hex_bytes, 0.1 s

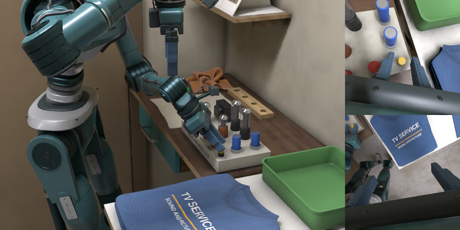R -6 358 1086, 0 100 1, 5 1 -100, 110. L 130 685 1326, 64 77 -8, -13 1 -99, 34. Base. Camera 1567, 0 41 91, 100 1 0

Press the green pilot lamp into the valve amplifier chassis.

80080080080080080000080A7877608218017D3B03800800800
